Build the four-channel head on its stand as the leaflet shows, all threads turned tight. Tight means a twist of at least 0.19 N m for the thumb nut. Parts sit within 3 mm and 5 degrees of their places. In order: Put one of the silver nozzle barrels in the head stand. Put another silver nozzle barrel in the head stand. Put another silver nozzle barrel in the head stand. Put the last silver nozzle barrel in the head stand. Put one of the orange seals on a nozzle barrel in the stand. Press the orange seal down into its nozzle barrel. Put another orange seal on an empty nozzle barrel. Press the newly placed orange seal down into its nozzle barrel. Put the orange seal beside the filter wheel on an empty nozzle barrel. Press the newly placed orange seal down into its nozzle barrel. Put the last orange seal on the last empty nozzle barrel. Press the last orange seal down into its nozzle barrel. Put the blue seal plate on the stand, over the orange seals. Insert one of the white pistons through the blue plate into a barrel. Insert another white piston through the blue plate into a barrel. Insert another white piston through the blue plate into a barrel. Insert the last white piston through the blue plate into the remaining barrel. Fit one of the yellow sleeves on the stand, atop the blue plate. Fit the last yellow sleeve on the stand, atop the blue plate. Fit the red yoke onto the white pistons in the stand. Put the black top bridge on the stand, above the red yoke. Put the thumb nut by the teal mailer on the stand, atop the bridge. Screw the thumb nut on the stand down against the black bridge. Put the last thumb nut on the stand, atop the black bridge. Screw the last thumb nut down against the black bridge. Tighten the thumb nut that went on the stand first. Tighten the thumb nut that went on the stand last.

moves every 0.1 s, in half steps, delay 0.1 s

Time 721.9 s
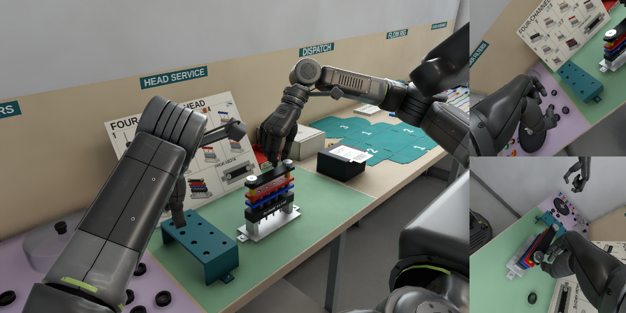C524 R527591447497600502432499426012t515537624i514571627m503557625r488552622l472553610e618562457 L470581372500600500551500414016t517475606i517431607m506457574r490459566l478461560e466562279

Rt500504500i507487499m501495500
Rt500504500i507486499
Ri507484498
Ri507483498
Ri507482498
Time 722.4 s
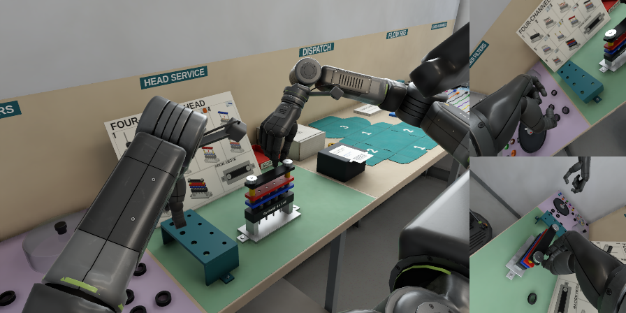C524 R527591447496600502432499426004t515541625i514570628m504550625r488551622l472553609e618562457 L470581372500600500551500414016t517475606i517431607m506457574r490459566l478461560e466562279

Ri507481498
Rt501509497i507482496m500498499
Rt502520492i506476493m501496497
Rt503527488i506472491m501494497
Rt503520491i506474492
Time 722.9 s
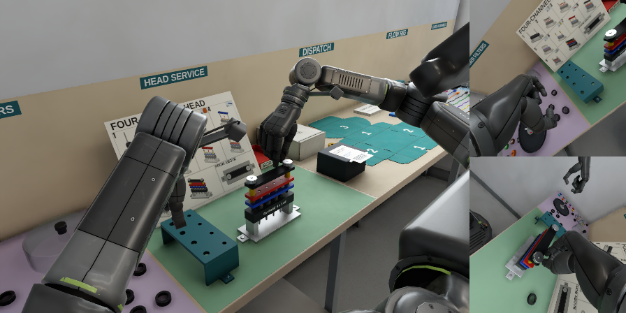C524 R527591446496600502433499426000t515546623i514567628m504550625r488551622l472553609e618562457 L470581372500600500551500414016t517475606i517431607m506457574r490459566l478461560e466562279

R541502468495502489500t500503499i506480495m500497499
R555500458493526485500t498491504i506485497m500502501
R508496496500498500500t498490504i506485497
Rt499487505i506484497m500503501r500501500l500501500
Rt499484505i504487497m500504501r500503500l500503500
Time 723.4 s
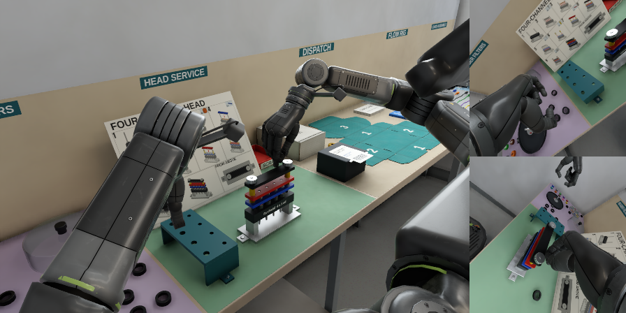C524 R528591446497600502425498434000t516557619i516567628m504548624r488551622l472553609e622562457 L470581373500600500551500414016t517475606i517431607m506457574r490459566l478461560e466562279

R506502502500494497500t499485503i501493498m500506501r500503500l500504500
Rt500484504r500503500
R506504502t500480505i501496499m499508502r500503500l500503500
R500498503t499474505i500504500m499512503r500508500l500506500
R495494506t499465504i500509499m499516502r500511500l500512500
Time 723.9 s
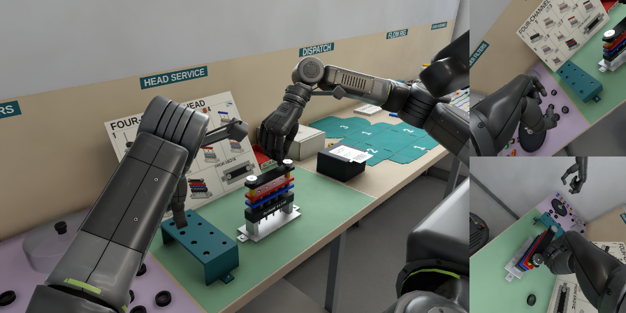C524 R527590446494600501431497427000t516550620i521559627m504552624r488555622l472557609e618563457 L471581372500600500551500414016t517475606i517431607m506457574r490459566l478461560e466562280

R495488506t501463501i500516500m500512500r500515500l499515500
R499480502t500484499i500511499m500513499r500512500l500512500e491482496
R506482495500502497500t499500500r500508500l501508500 L501498498
R514492491t500508500
R517500490499500494500m501502500
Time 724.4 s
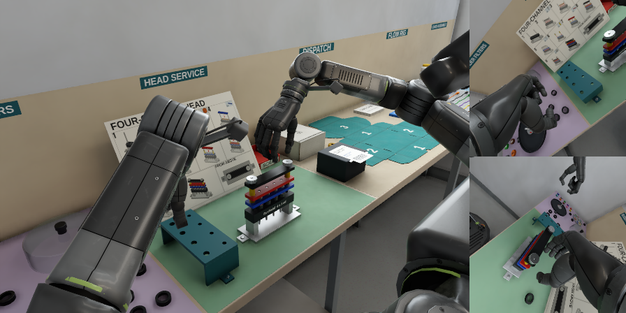C524 R526587446496600501431498427044t515513624i521573626m503572625r488572622l472574610e616560456 L471581372500600500551500414016t517475606i517431607m506457574r490459566l478461560e466562280

R516500492499500494500t500504500
R514500491499500494500t500502500
R515500489498500496500
R517500490498502496500
R514500491498502496500
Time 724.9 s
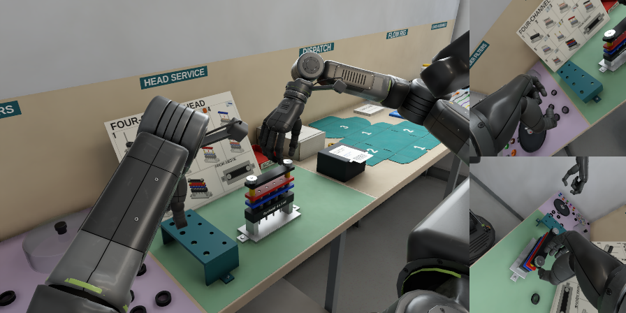C524 R529587444500600500431500428038t515520624i521573626m504574625r488574622l473576610e617560457 L471581372500600500551500414016t517475606i517431607m506457574r490459566l478461560e466562279

R509500494
hold
R503498500
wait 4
R501504498i500499499r500499500l500499500
R500510500500500503500t500504500i500496499m500499500
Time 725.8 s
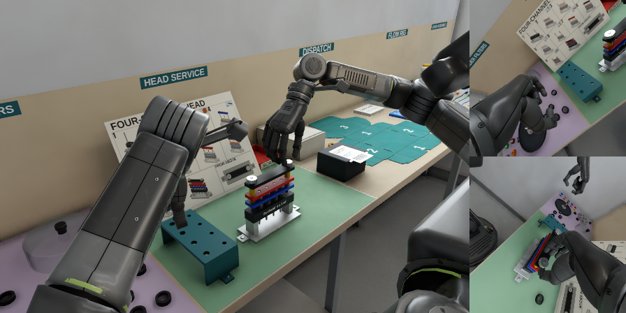C524 R531588443502600500431501428038t515520624i521573626m504574625r488574622l473576610e618560457 L471581372500600500551500414016t517475606i517431607m506457574r490459566l478461560e466562279

R500514500t500501500i500499500
R500514500500500503500t500505499i500498500
R501508498500500503500t500499500i500501500
R501502498i500501500
hold
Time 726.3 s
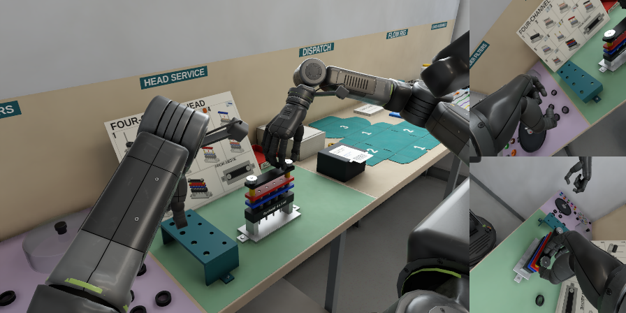C524 R531591443500600500430500428033t515524624i521571625m504573625r488573622l473575610e619562457 L471581372500600500551500414016t517475606i517431607m506457574r490459566l478461560e466562279

hold
Rt500504500i500496500m500496500r500495500l500497500
hold
Ri500496500m500496500r500495500l500497500
Rt500499500i500496500m500496500r500495500l500496500
Ri500496500m500496500r500495500l500495500
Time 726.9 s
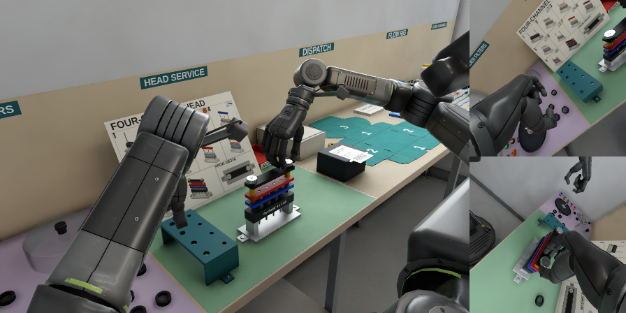C524 R530591443500600500430500428029t515524624i521568625m504569625r488568622l473572610e619562457 L471581372500600500551500414016t517475606i517431607m506457574r490459566l478461560e466562279

Ri500496500m500496500r500495500
Ri500496500m500496500r500495500l500494500
Ri500496500m500496500r500495500l500494500
Ri500496500m500496500r500495500l500494500
Ri500496500m500496500r500495500l500494500
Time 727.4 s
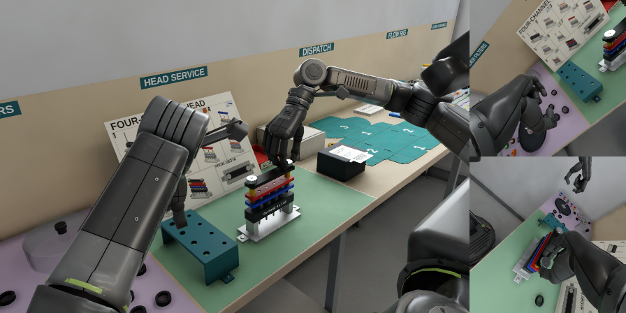C524 R530591443500600500430500428024t515523624i521562625m504563625r488560622l472564610e619562457 L471581372500600500551500414016t517475606i517431607m506457574r490459566l478461560e466562279

Ri500501500m500496500r500495500l500494500
Rt500501500i500499500m499500500
Rt501514498i500493498m500498499r500499500l500499499
Rt502526493i499486495m500495497r500501500
Rm500494497
